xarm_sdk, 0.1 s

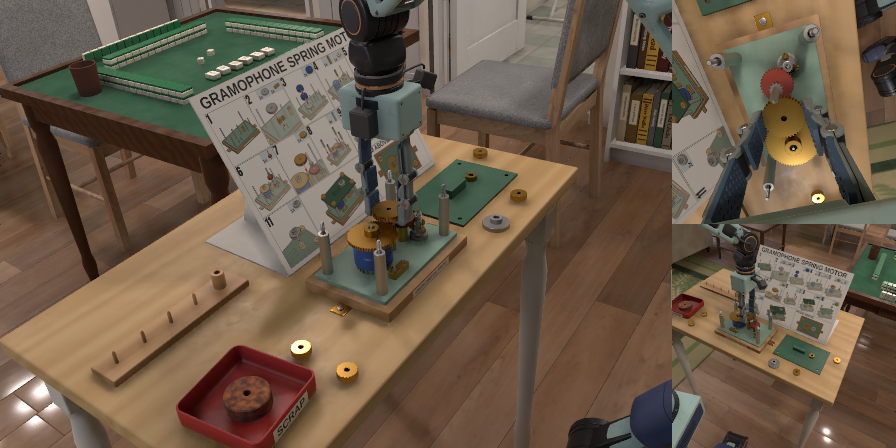R 480 -104 106, 0 -2 -100, -96 27 0, 45. Camera 189 698 611, 36 -77 -53, -92 -37 -10
arm.set_servo_cartesian([480.0, -104.4, 105.9, -180.0, -0.9, -105.8])
arm.set_gripper_position(274)

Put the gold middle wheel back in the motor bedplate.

arm.set_servo_cartesian([480.0, -104.4, 100.9, -180.0, -0.9, -105.8])
arm.set_gripper_position(239)
